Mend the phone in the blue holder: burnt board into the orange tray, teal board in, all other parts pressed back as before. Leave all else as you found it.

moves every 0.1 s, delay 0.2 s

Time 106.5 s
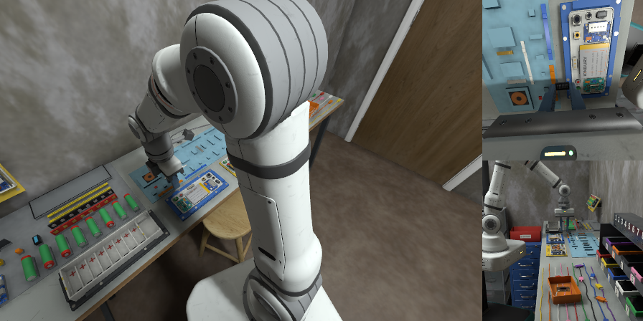C547 R449631343500600500571500430025e505518292

R510507480
R506509488
R502507495
R501504499
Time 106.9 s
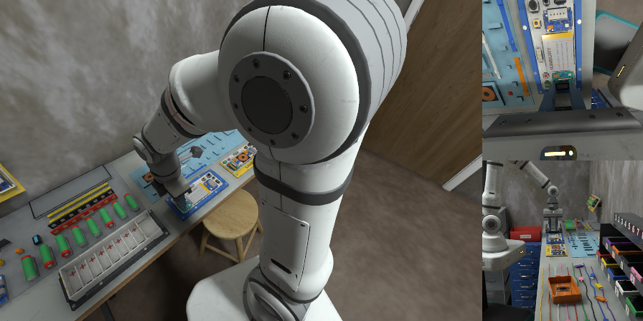C547 R456632330500600500571500430025e512516284

R501502500
R500501500
hold
hold
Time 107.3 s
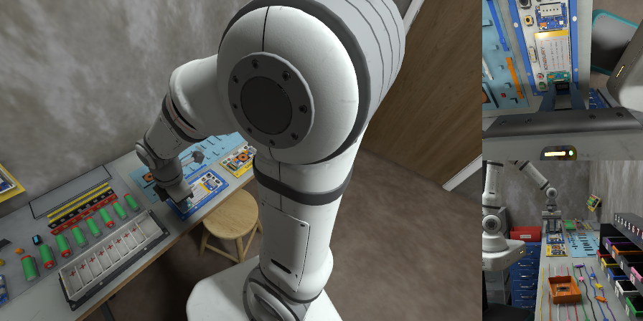C547 R457635328500600500571499430025e512516284

R500503500
R500506500
R500509500
R500510500
R500512500
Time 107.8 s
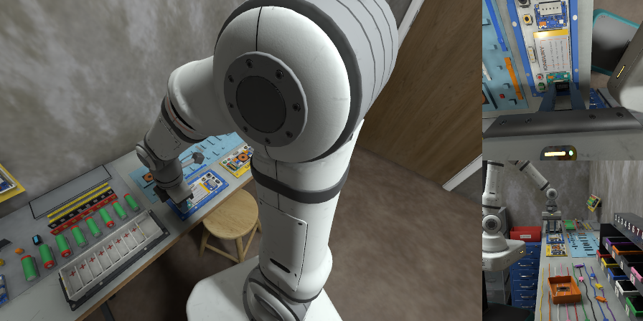C547 R457636328501600500571499430025e511516285

R500516500
R500516500
R500515500
R500510500
